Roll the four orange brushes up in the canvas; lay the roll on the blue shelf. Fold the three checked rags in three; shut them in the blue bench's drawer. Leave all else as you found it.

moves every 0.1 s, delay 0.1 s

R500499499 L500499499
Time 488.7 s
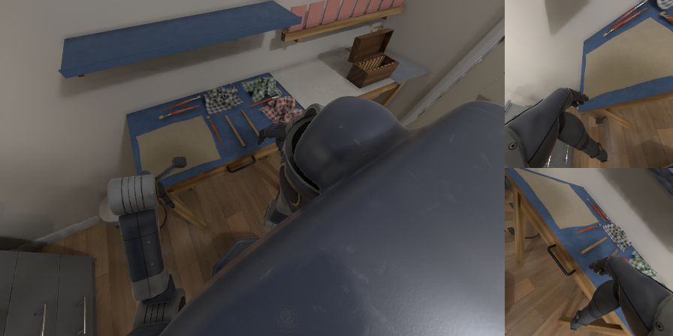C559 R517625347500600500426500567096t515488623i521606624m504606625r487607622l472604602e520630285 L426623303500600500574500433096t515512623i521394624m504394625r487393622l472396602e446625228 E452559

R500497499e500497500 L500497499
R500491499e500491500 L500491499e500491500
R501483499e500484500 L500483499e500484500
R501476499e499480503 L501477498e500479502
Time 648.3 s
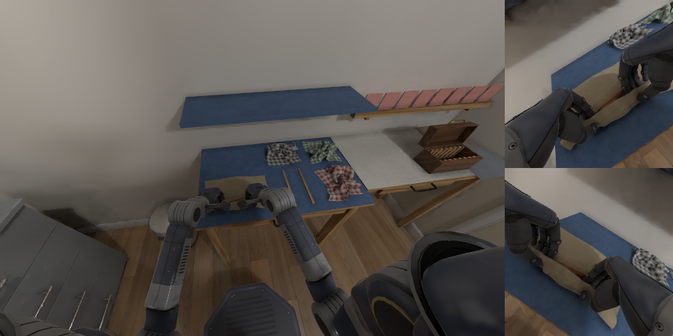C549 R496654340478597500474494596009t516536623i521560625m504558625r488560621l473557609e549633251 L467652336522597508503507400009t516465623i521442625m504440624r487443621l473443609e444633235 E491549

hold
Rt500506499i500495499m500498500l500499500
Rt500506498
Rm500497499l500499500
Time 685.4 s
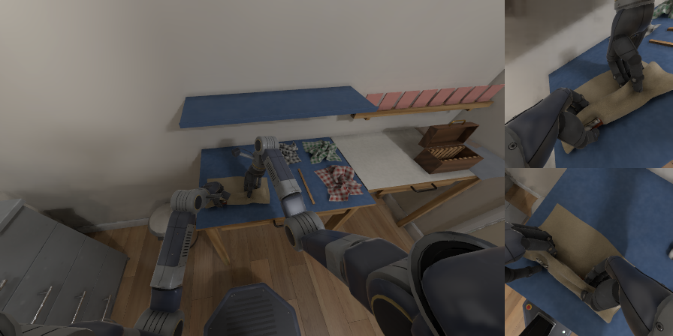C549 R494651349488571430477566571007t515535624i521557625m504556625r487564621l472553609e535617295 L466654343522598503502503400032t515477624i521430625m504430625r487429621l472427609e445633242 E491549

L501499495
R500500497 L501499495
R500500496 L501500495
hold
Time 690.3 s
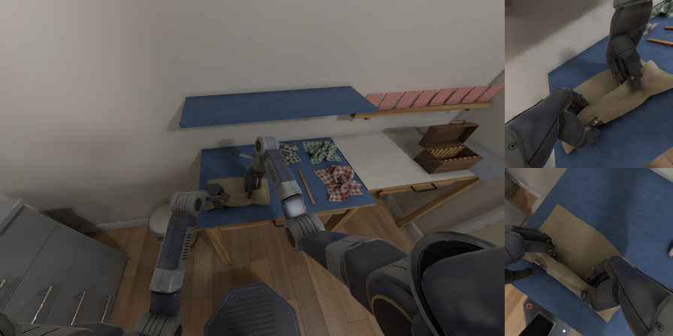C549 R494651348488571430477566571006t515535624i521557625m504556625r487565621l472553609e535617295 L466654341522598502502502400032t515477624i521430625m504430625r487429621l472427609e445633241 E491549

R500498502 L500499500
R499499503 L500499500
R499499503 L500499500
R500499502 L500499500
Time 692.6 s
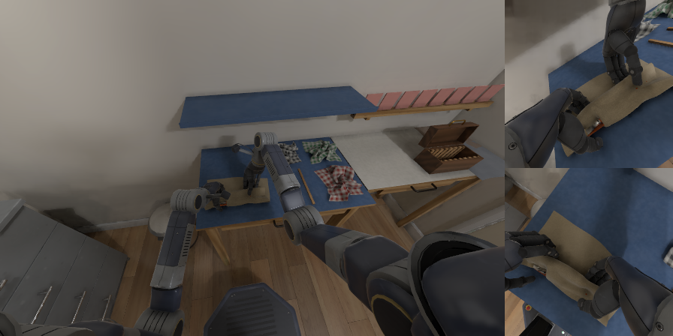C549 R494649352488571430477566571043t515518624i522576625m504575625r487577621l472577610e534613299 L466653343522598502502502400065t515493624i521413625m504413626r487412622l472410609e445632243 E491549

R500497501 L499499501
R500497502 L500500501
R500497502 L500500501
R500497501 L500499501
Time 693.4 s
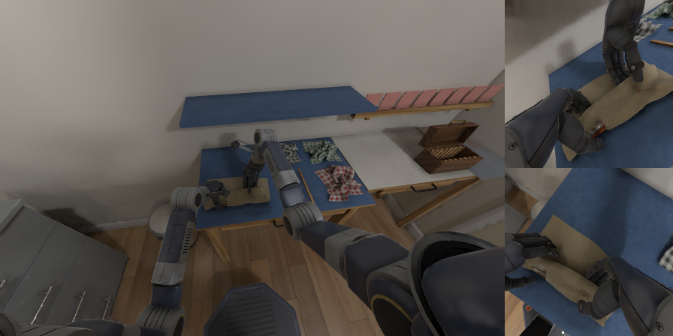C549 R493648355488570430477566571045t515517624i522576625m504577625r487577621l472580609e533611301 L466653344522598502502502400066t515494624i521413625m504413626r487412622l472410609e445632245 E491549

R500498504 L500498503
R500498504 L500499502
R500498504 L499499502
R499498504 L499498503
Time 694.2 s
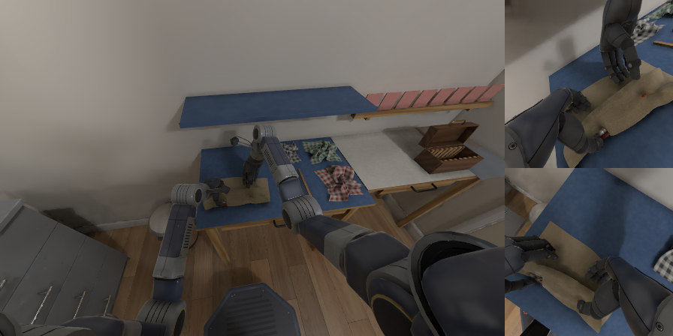C549 R493646359488573433477564574045t515517624i522576625m504577625r487577621l472580609e533609303 L465653347522598502502502400066t515494624i521413625m504413626r487412622l472410609e445632247 E491549

R501491500513500500500 L500492500
R501491501513500500500 L500491500
R502492501513500499500 L500490500
R505493501513501498500 L500490500
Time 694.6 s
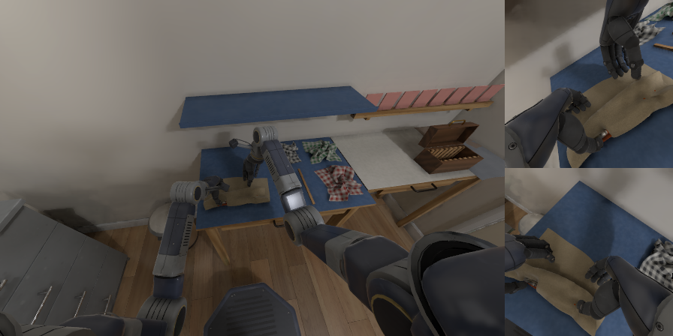C549 R494642361489587451478545586045t515517624i522576625m504577625r487577621l472580609e535616297 L465650348522598502502502400066t515494624i521413625m504413626r487412622l472410609e445632250 E491549

R507494502512501497500 L500491499
R508495502511501497500 L500491499
R508495502512501497500 L500491500
R509495502512501497500 L496492503500499502500
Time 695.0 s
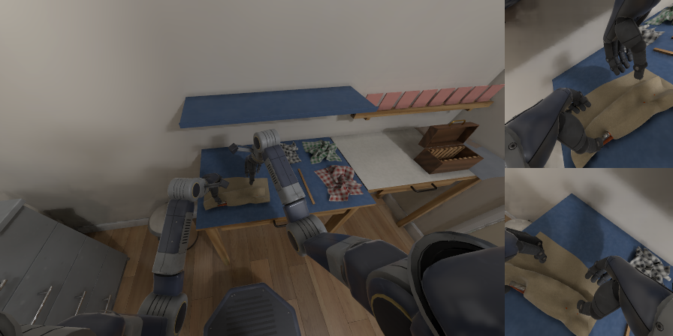C549 R497640363492595469481529594045t515517624i522576625m504577625r487577621l472580609e538620291 L465646348522598502502502400066t515494624i521413625m504413626r487412622l472410609e445631252 E491549

R508495502512501497500 L492493506499497504500
R508495502512502497500 L490494507499497504500
R508495502512502497500 L491493507499498504500
R508495501512501497500 L490493507499497505500
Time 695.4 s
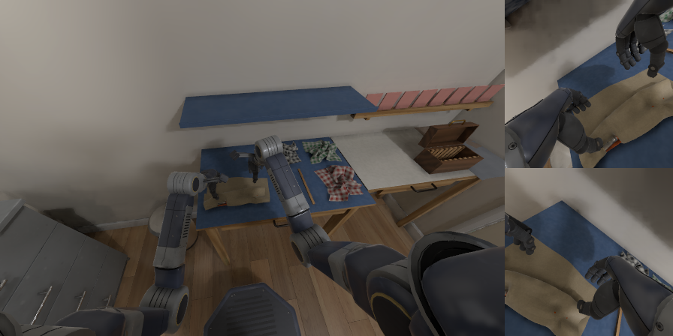C549 R501638365496599487484512598045t515517624i522576625m504577625r487577621l472580609e540624286 L461643351517599502506501400066t515494624i521413625m504413626r487412622l472410609e445630257 E491549

R507495501511501497500 L490493507500497505500
R505497501506501498500 L491493506500498505500
R502499500502500499500 L491494506499498505500
L490494507499497505500
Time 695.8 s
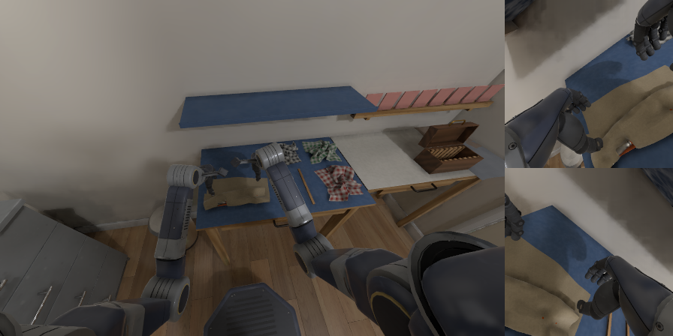C549 R503637366500600500486500599045t515517624i522576625m504577625r487577621l472580609e541626282 L457640354509600502509501400066t515494624i521413625m504413625r487412622l472410609e445628262 E491549

L490493507499497505500
L491493507499497505500
L492494506499498505500
L495496503500499503500
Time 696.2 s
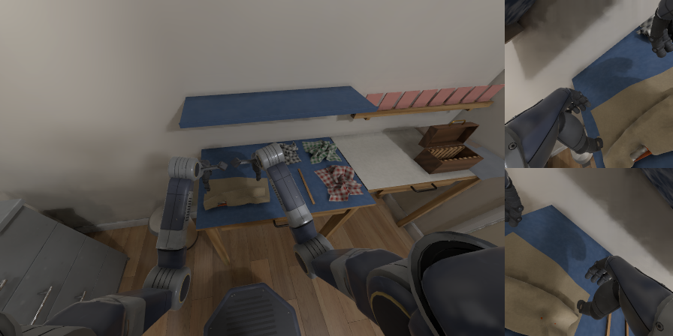C549 R503637366500600500485500599045t515517624i522576625m504577625r487577621l472580609e541626282 L452637358502600500514500401066t515494624i521413625m504413626r487412622l472410609e445626266 E491549

L498498500
hold
hold
Rt500496500i499504500m500504500r500504500l500503500 L501500500t500504500i500496500m500496500r500497500l500497499
R499500499499500501500t500488500i499513500m500512500r500512500l501509500 L501500500500500499500t500512500i500488500m500487500r500488500l500490496
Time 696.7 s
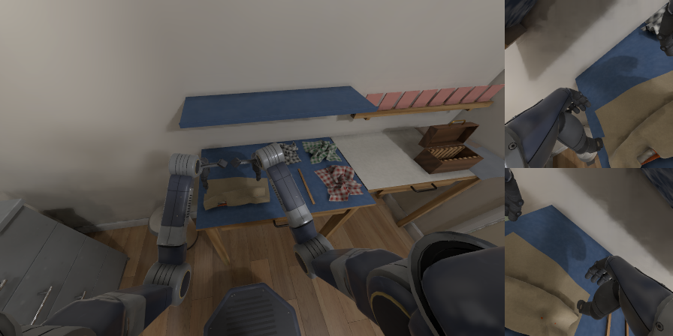C549 R503637366500600500485500599045t515516624i521576625m504577625r487577621l472580609e541626282 L451637358500600500515500401066t515494624i521413625m504413626r487412622l472410609e445626267 E491549

R498501498498500501500t500480500i500519500m500519500r500518500l501515497 L502500499499500498500t500517499i500485500m500481500r500482500l501489495
R498501497498499501500t500477499i500520500m500523500r500522500l501516495 L503500499498501498500t500514498l500491496
R497500497497499502500t500483499i500513500m500517500l499514493 L504501499498501497500i500494499l500494496
R496501497496499503500t500491499i500507499 L505502499497501496500i500497499
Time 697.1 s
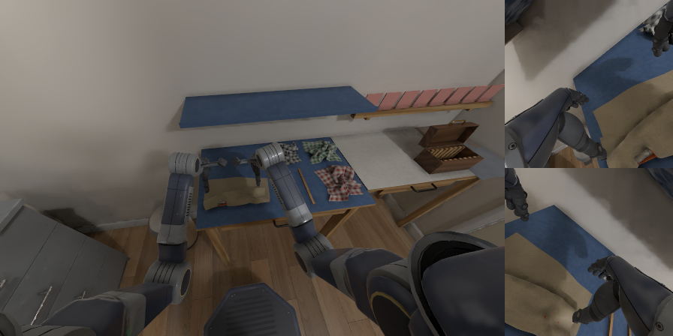C549 R502637365498600496484503599096t515491624i521601626m504603626r487602622l473598606e541625283 L453637358503600497513497401096t515512623i521396625m504394626r487394622l472398604e445626268 E491549

R495501496496499503500i500505498r500505500 L506502500497501496500
R495502496496498503500i500504499 L506501500497502496500l500500501
R495502496495498503500 L505501500497502496500
R495502496495499503500 L505502500496501496500
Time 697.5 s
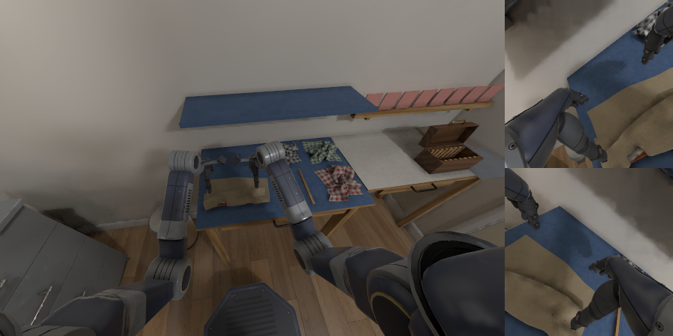C549 R500638364494599490482508598096t515488623i521604625m504606626r487607622l472601604e541625284 L455638359509599493511492401096t515512623i521396625m504393626r487393622l472396602e445625269 E491549

R495502497496499503500 L506502500496501496500l500499500
R495501497496499503500 L506501500497501496500
R495501496495498503500 L506502499497501496500
R495502496495498503500 L506502499497502495500
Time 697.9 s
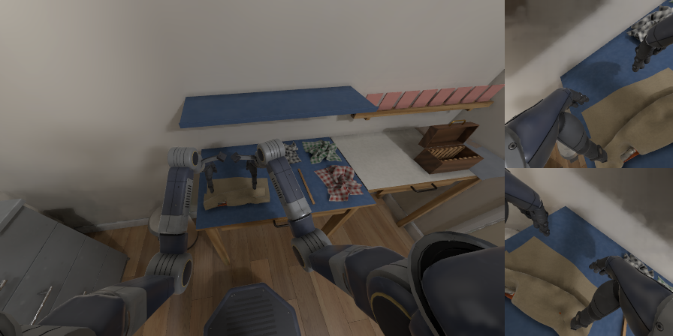C549 R497639362489598482479516597096t515488623i521606624m504606626r487607622l472601604e540624286 L458639359516598486508485402096t515513623i521396625m504393626r487393622l472397603e446623272 E491549

R495502496496499503500 L506502500496502496500
R495502496496499503500 L505502500496501496500
R495502496495499503500 L506502500497501496500
R495502496495499503500 L506502500497501496500
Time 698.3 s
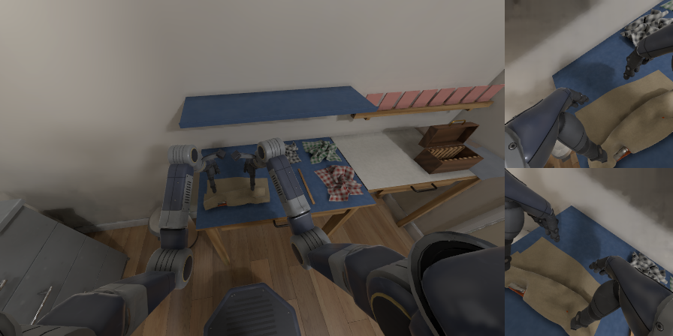C549 R495641361485596475476522595096t515488623i521606624m504606626r487607622l472601604e539623287 L461641359521596480505479402096t515513623i521396625m504393626r487393622l472397603e446622274 E491549

R496503497496499503500 L505503500497501496500
R497506497497499502500 L504505499498501497500
R498508497498499501500 L503508499499501498500
R499510498 L502511499
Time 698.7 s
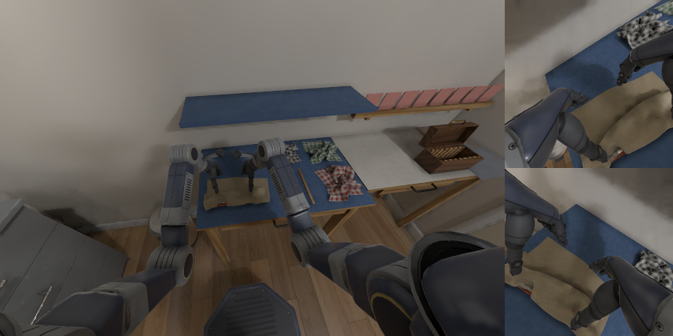C549 R493643359483594470474525593096t515488623i521606624m504606626r487607622l472601604e539623287 L463643359525594477502475403096t515513623i521396625m504393626r487393622l472397603e446621275 E491549

R499512499500500501500 L500512499499500499500
R500512499 L500511499
R500510499 L500509499
R500507499 L500508499
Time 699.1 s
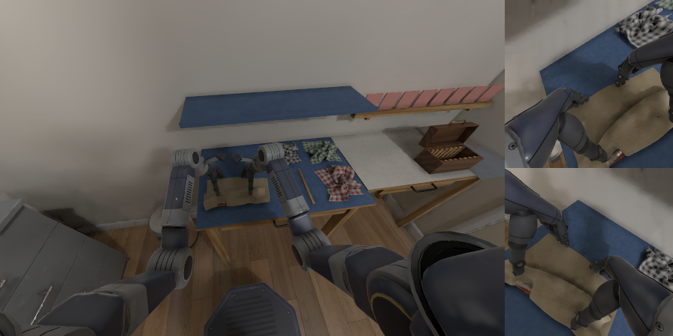C549 R493648359482593469474526593096t515488623i521606624m504606626r487607622l472601604e539624285 L463648359527593475502474404096t515513623i521396625m504393626r487393622l472397603e446622274 E491549

R500505499 L500505499
L500503499
R501500499
hold
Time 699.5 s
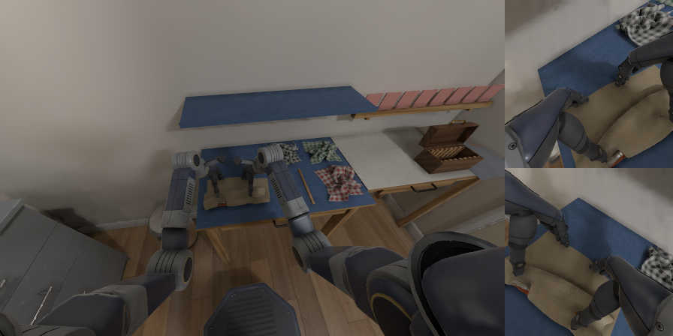C549 R493650359482593469474526593096t515488623i521606624m504606626r487607622l472601604e539624284 L463650359526593475502474403096t515513623i521396625m504393626r487393622l472397603e446623273 E491549

hold
hold
hold
hold
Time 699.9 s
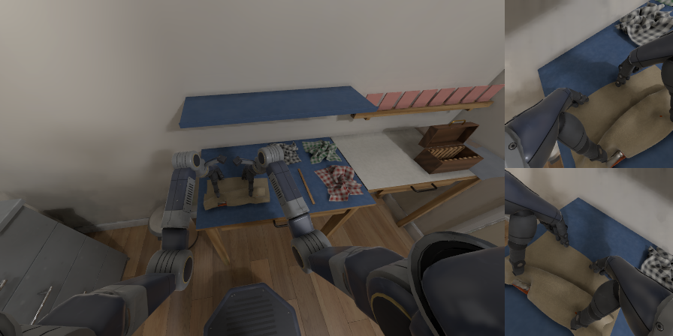C549 R493650359482593469474526593096t515488623i521606624m504606626r487607622l472601604e540624284 L463650359526593475502474403096t515513623i521396625m504393626r487393622l472397603e446623273 E491549

hold
R500500499
R500501499 L500500499
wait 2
L500500499
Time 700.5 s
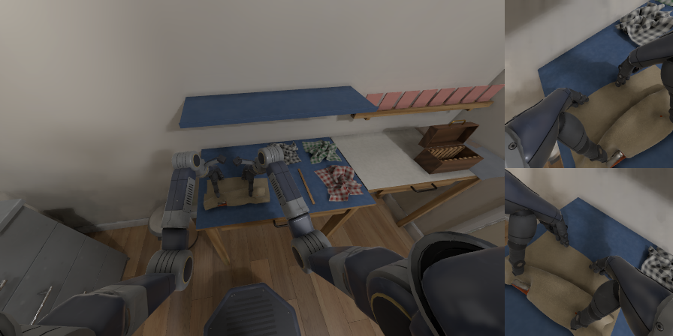C549 R493650359482594470474525593096t515488623i521606624m504606626r488607622l472601604e540624284 L463650359526593476502474403096t515513623i521396625m504393626r487393622l472397603e446623273 E491549

Rr501499500
hold
hold
Lr500500499
Rm500501499
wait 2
R500500499 L501501499
R500501499r499501500 Lr500500501
hold
Rm500500501
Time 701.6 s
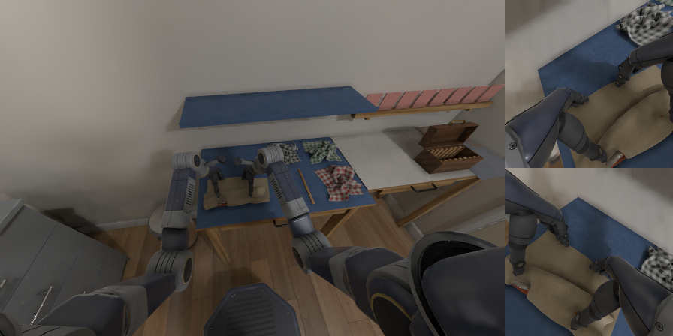C549 R493651360482594470474525593096t515488623i521606624m504607625r488606622l472601604e540624284 L463650359526593476502474403096t515513623i521396625m504394625r487393622l472397603e446623273 E491549

L500501499
Rr499501499
Lm500500499
hold
Lr500500499
Rr501500500
Lm500500501
R500502499m500500499 L500501499500500500500
L500502499
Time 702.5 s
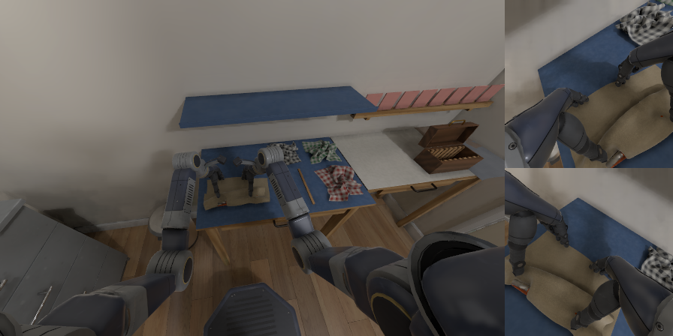C549 R493651360482594470474525593096t515488623i521606624m504606626r488607621l472601604e540624284 L463651359526593476502475403096t515513623i521396625m504394625r488393621l472397603e446623273 E491549

Lr500500501
Rr500499501
hold
Rm500500501
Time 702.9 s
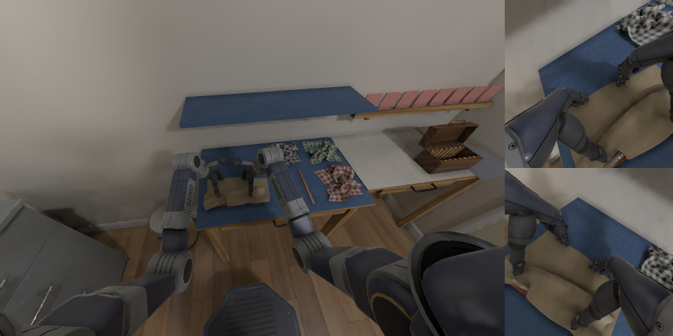C549 R493651360482594470474525593096t515488623i521606624m504606625r488607621l472601604e540624285 L463651359526594477502476403096t515513623i521396625m504394625r488393622l472397603e446623273 E491549

hold
Rr499499500 Lm500499500
hold
hold
Lm499498500
hold
Rm500501500
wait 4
Rr500500501 Lm499498499r500500499
hold
hold
hold
L500501499r500500501
Rr500500499
hold
Lm500499500
Lm500499501
Rm500499500
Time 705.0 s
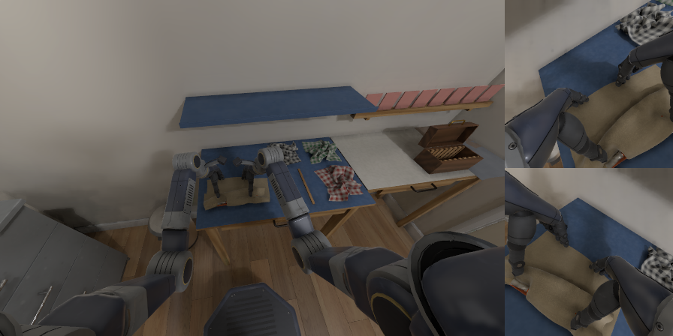C549 R493651360482594470474525593096t515488623i521606624m504607625r488607621l472601604e540624285 L463651359526594477502476403096t515513623i521396625m503393625r488393622l472397603e446623273 E491549

Lr499500500
R500502497 L501502498
R500502496 L501502495m501500500
R500502495 L501502493
R501502494 L502502492r501500500
R501502494500500500500r500500501 L502502492500500500500m500502501
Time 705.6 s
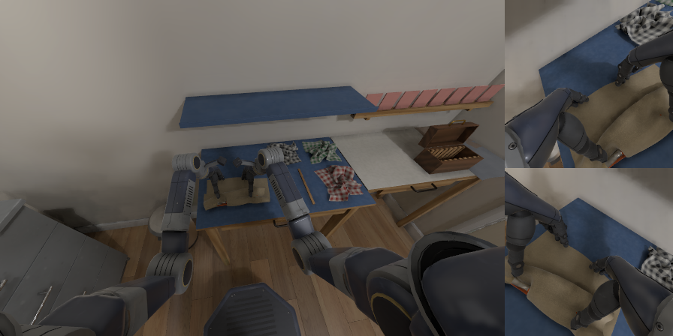C549 R493651359482594471474524593096t515488623i521606624m504607625r488607621l472601604e540625283 L463651358526594477502476403096t515513623i521396625m504391625r487392621l472397603e446624271 E491549

R501502494 L501502492m500503501
R501502494m499499501 L501502492
R501502495 L501502493m499504501
R501502495r499497501 L501502493m499504501
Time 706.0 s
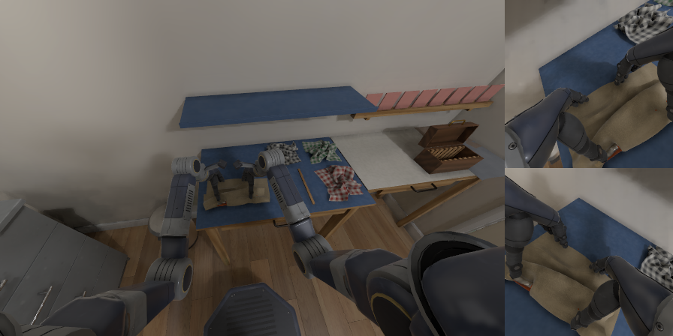C549 R493651357482594472474523594096t515488623i521606624m504606625r488609621l472602604e540626282 L463651355526594478502477403096t515513623i521396625m505391625r488393622l472397603e446625269 E491549

R501502494499500500500m500499500 L501502492499500500500m499505501
R501503494500500500500r499498500 L501502492m499505501
R500503494r500498500 L501502492499500500500
R500502494m500499500r500497500 L501502492m499504501
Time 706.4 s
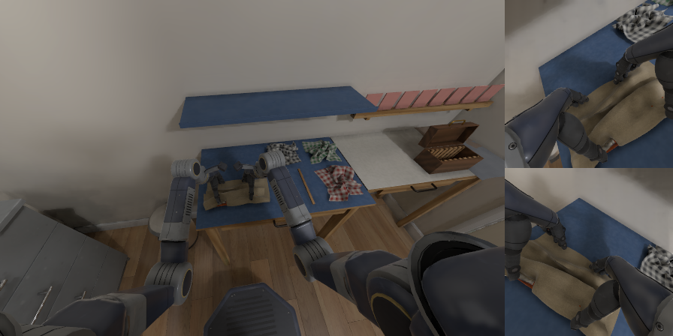C549 R493651356481594473474522594096t515488623i521606624m504607625r487608622l472602604e541627280 L464651353526594479502477403096t515513623i521396625m504393625r488393622l472397603e446626267 E491549

R501502495 L501502493500500500500
R501502495 L501502493
R501502494500500500500 L501502492
R501502494m500498501 L501502493
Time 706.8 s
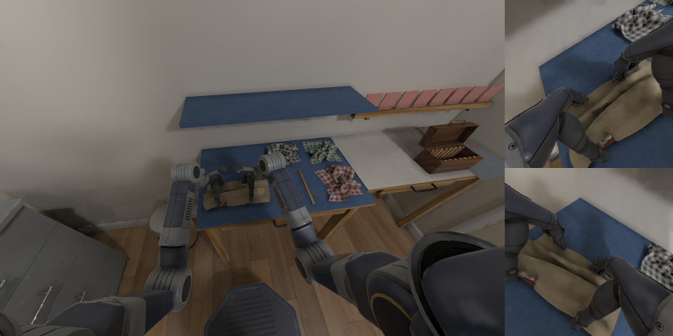C549 R493651354481594473474522594096t515488623i521606624m504607625r488606621l472602604e541628278 L464651350525595480502479402096t515513623i521396625m504394625r488393622l472397603e446628263 E491549

R501502495501500500500 L501502494500500500500
R501503495502500500500r500501500 L501503494502500500500
R501503495502500500500m499498501 L501504494503500500500
R501504494503499500500 L501504494503500500500
